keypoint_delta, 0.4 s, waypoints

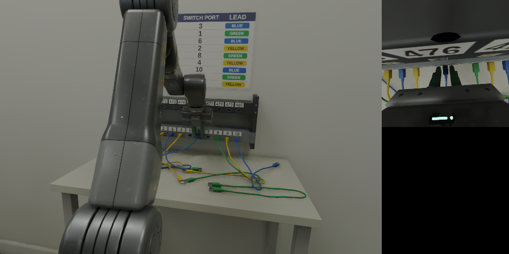R 37 235 912, 9 89 45, 98 0 -20, 20. Base. Camera 1144, 1 22 98, 100 -3 0

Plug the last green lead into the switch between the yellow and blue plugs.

R501466453483502495484502507 B500500500
